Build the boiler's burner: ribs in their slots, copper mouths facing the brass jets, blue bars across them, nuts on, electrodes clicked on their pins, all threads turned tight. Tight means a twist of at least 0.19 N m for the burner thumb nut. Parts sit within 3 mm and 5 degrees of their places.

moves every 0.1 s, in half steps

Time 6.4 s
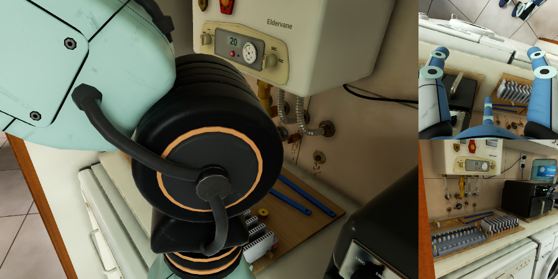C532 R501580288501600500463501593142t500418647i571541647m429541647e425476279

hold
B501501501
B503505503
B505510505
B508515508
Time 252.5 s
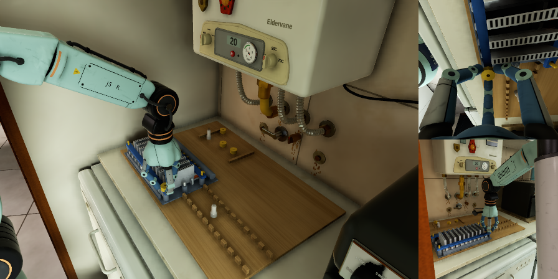C532 R473626401500600500600500494023t500481647i517509647m483510647e413525352

Rt500501500i499500500m501499500
Rt500505497i493496496m507496496
Rt500510495i487492492m514492492
R500502500500504500500t500514493i482490489m518489489
R500500500500522500500i483490490m517490490
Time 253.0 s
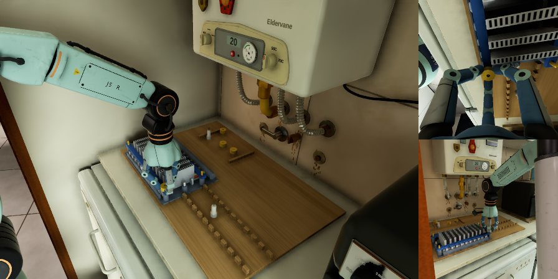C532 R473626401500600500600500491020t500483646i515508646m484509646e413525352

R500498500500542500500
R500498500500550500500i483491491m516490491
R500500500500548500500i482493491m514489492
R502500500500544500500
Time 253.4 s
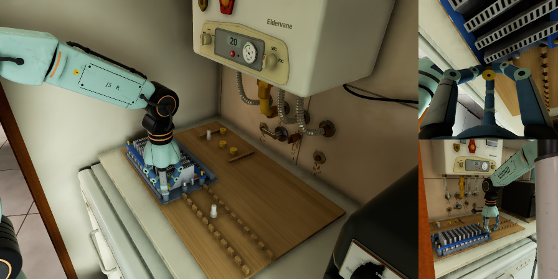C532 R473626401500600500591500458020t500483646i518505646m487512645e413525352

R502498500500540500500i479496490m511486492
R500498500500534500500
R500498500500530498500i480500491m510484492
R500498500500526498500
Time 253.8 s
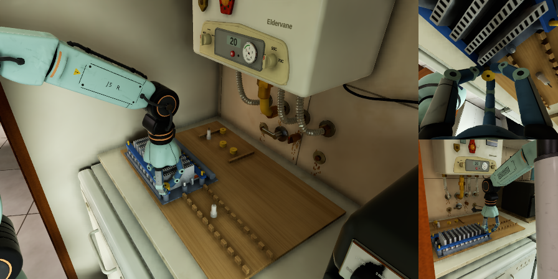C532 R473626401500600500578500437018t500483646i516503645m488513646e413525352

R499498498500524500500i480502491m509481491
R499498498500522500500
R500498498500520500500i479504491m508479491
R500498498500518500500i478505491m508478491
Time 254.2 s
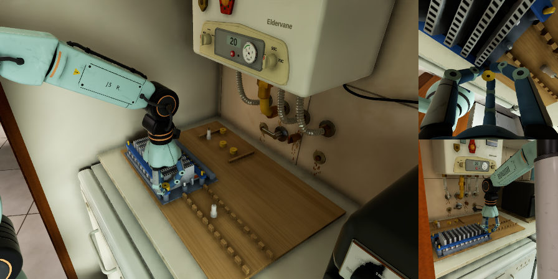C532 R473626401500600500567500426018t500483646i517502645m488513645e413525352

R500498498500516500500t501512494i478507492m507477491
R499498498500514500500
R499498498500512500500t501509496i484502494m508485493
Rt500503498i495501498m503495498
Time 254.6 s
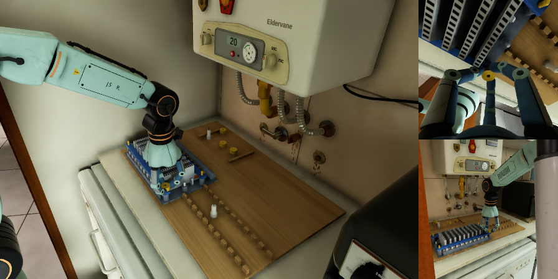C532 R473626401500600500561500421019t500483646i517501645m488514645e413525352

Rt500499500i501501500m499500500
Rt500497500i502503500m496501500
Rt500495500i503504500m494501500
Rt500494500i504507500m492500500
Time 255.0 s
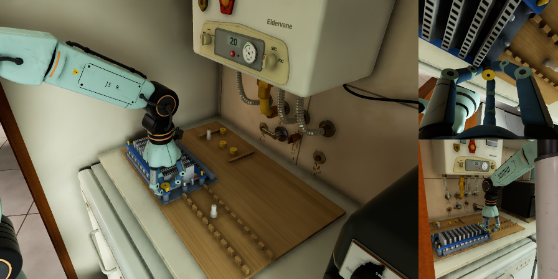C532 R473626401500600500560500420026t500480646i520502645m485515645e413525352

Ri504508501m494499501
Ri501508501m496498501
Rm498498501
hold
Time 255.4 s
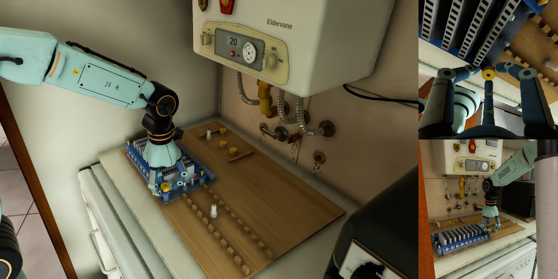C532 R473626401500600500560500420034t500475646i522512646m479513647e412525352

hold
R500496500
R500490500
R500484500
R500482500
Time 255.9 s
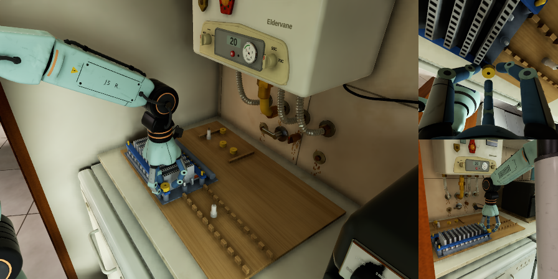C532 R473624401500600500560500420034t500475646i522512646m479513647e412524351

R502486500
R502488500m501499499
R504490501500490500500t500503499i495498498m506496498
R510490500500476500500t500499500i500501500m500499500
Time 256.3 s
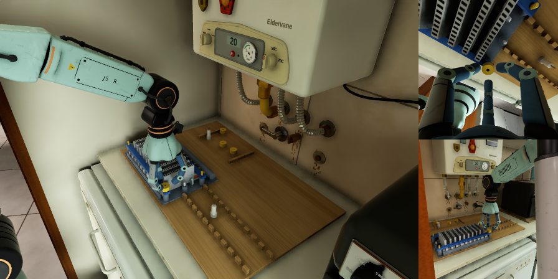C532 R473621401500600500563500422032t500476646i521512646m480512646e411524351

R522484503500452500500t500504499i494497498m506496498
R531480507502430499500t500509497i489493495m511494495
R537486517503416495500t500513495i484491492m516491492
R543492527502406492500t500496502i505503503m494504503
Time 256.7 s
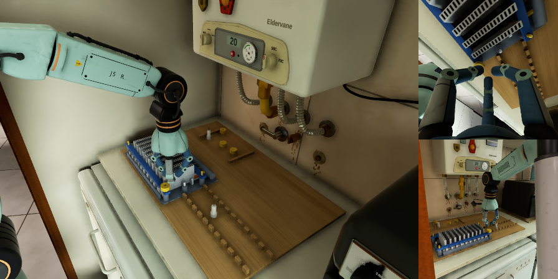C532 R479618403502600502592499460010t500485643i510506641m491505641e414525353

R545498537500402490500
R547504544499400487500m488507505
R549506546497400485500
R548506548495398485500
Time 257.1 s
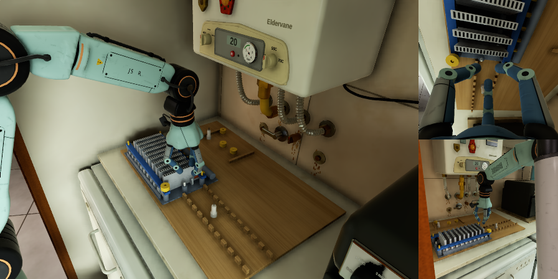C532 R488618411507600503597492524030t500476647i520511647m481511646e421528358

R546506548493400484500
R547508546491400486500
R544510547489402485500
R543514553488402483500
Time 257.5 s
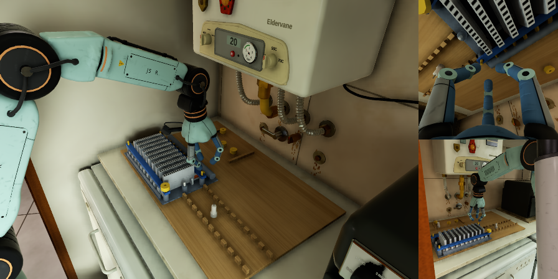C532 R500619423516599506545488588032t500476647i520512647m480512646e428532365

R537520560484400482500
R534524566481402483500
R531526567479402485500
R531528569477402484500
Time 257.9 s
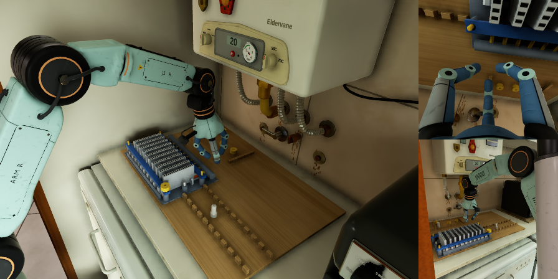C532 R507623435522597506481498598032t500476647i521512647m480512646e435539374

R529528569475404484500
R531528571473400483500
R531526567473402485500
R531522561474406490500
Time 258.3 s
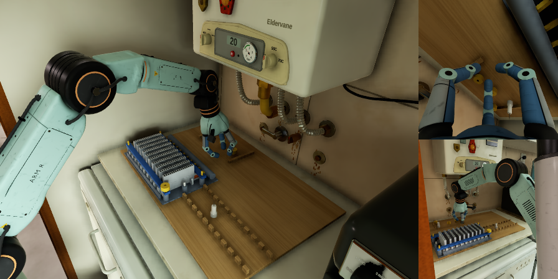C532 R514629450529596505422520559032t500476647i521512647m480512646e441549385

R529514550472408496500
R530506540472410504500
R529496523477418511500
R526492512482432516500
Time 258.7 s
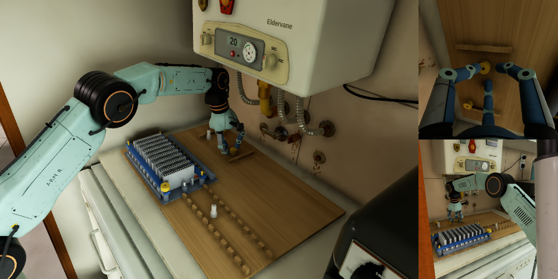C532 R521631460524597504404524485032t500476647i521512647m480512646e448562394

R517492506487450513500
R512496503492470508500
R504496501497486503500
R502500500
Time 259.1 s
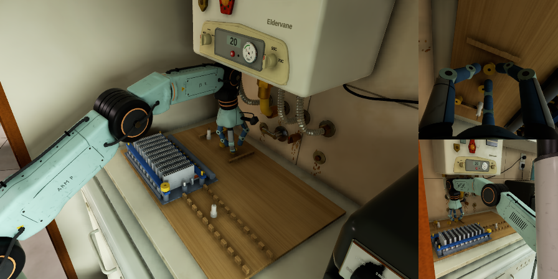C532 R523630461516599502410515459032t500476647i521512647m480512646e453571397

hold
hold
hold
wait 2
R500504500
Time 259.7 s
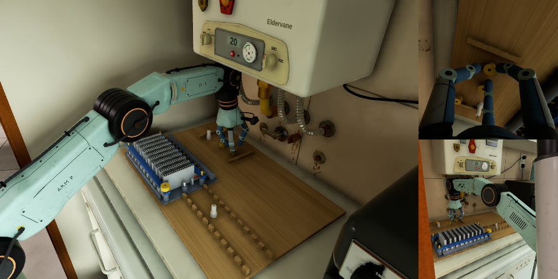C532 R523630461516599502410515459032t500476647i521512647m480512646e453571397

R500510498
R500516498
R500518498
R500514498
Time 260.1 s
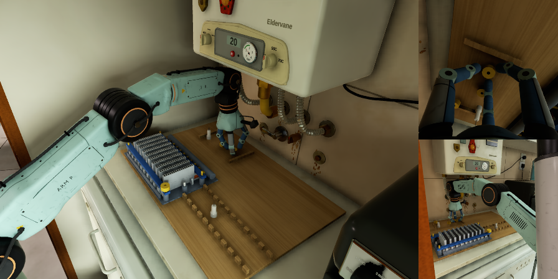C532 R524634460516599502410515459032t500476647i521512647m480512646e453571397

R500510498
hold
R500502500
Rt500505500i495497500m504497500
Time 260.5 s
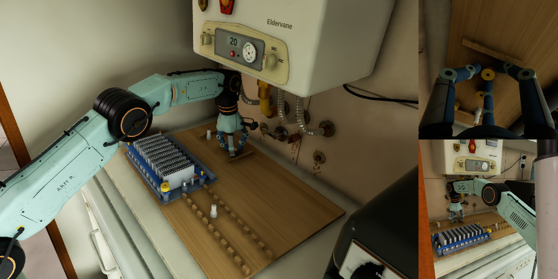C532 R524635460516599502410515459032t500476647i520512647m480512646e453571397

hold
Rt500505500i495497500m504498500
Rt500505500i495497500m504498500
Rt500502499i498499499m501499499
Rt500506497i492495495m508495496
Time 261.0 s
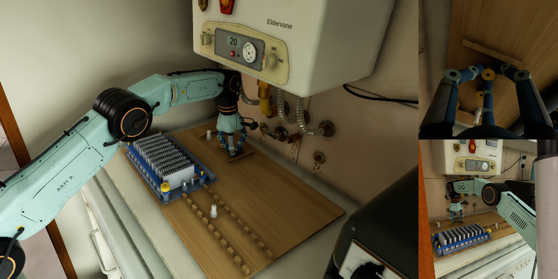C532 R524635460516599502410515459022t500481647i516509648m483510647e453571397

Rt500511494i485491491m514492492
Rt500514493i482490489m518490490
Ri483490490
hold
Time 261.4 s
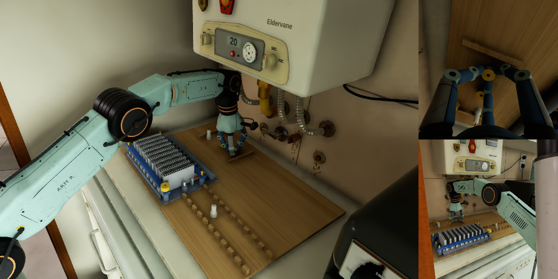C532 R524635460516599502410515459019t500483646i515509646m484509646e453571397

hold
R497496497
R489494493499500496500
R477492482498502491500
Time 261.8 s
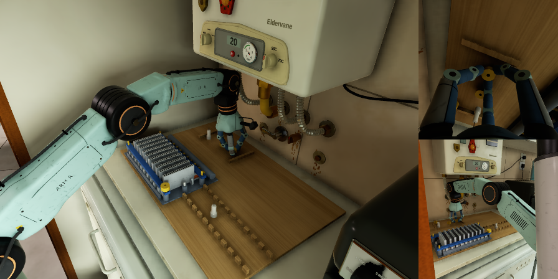C532 R523634460517598502410516459019t500483646i515509646m484509646e452568396

R463490467499508487500
R449484445500516484500
R443480429501522486500
R443474421503526495500
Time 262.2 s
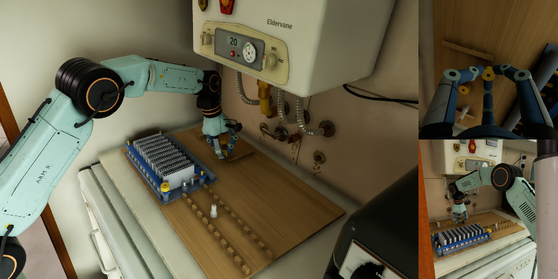C532 R513631449528596500409526469019t500483646i515509646m484509646e441549386

R448468414503528503500
R454462409502526509500
R457460412503522515500
R464462419500520516500
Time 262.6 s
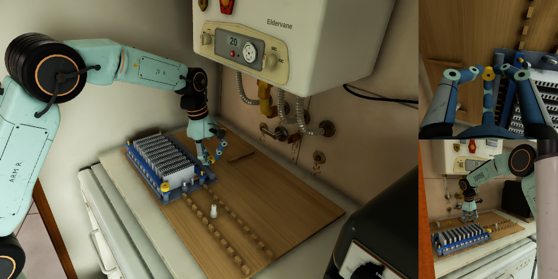C532 R504624432525597498404524486019t500483646i515509646m484509646e431536371

R469468431499516514500i483489490m518492491
R479478452498510510500
R488486471498506508500
R495494488
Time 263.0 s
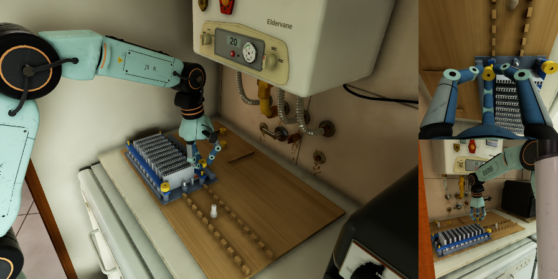C532 R497618419516599497401516496019t500483646i515508646m485509646e426531365

hold
R500500500
hold
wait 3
R502508500501502504500
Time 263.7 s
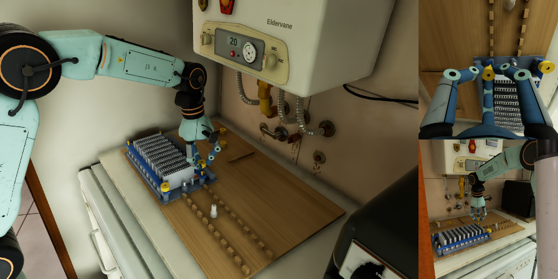C532 R497618418515599496401515497019t500483646i515508646m485509646e426531365

R504516499502502509500
R504516499502500509500
R500512500
R498510500i482491490
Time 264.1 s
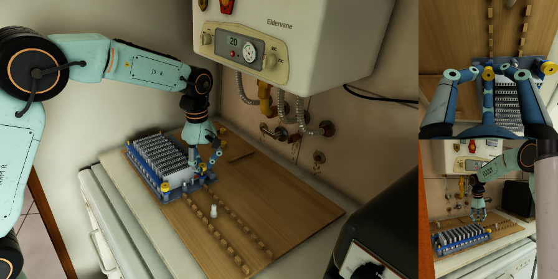C532 R498621418510599497401510497019t500482646i515508646m485509646e429533366

R498508500
R500506500
R500506500
R500506500
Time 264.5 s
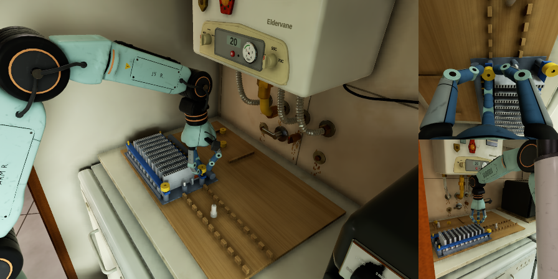C532 R498623418510599497401510497019t500483646i515509646m485509646e429533366

R500508500
R500510500
R500510500
R500506500
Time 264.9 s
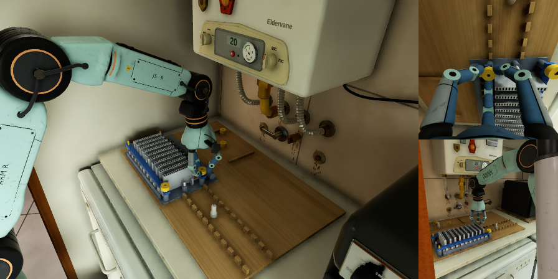C532 R498625418510599497401510497019t500483646i515509646m484509646e429533366

hold
hold
R500504500500532500500
R500504500500564500500t500511495m518491490
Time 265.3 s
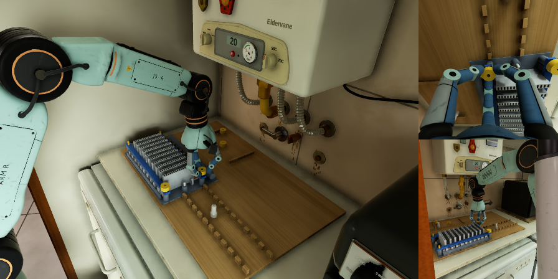C532 R498625418510599496401510513019t500483646i515509646m485509646e430533367

R502502500498578500500
R502502500498578500500
R502504500500578500500
R502504500500574500500t500509496i486493493m513492493
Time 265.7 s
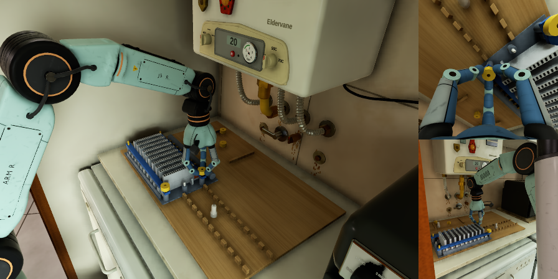C532 R498625418506599491424510564019t500483646i516508646m485510646e432535369

R500502500500548500500t500503499i495498498m504497498
R500500500501518502500t500499500i501501500m499500500
R500482498512504509500t500499500m499501500
R503466497522496513500t500501500i497499499m502498499
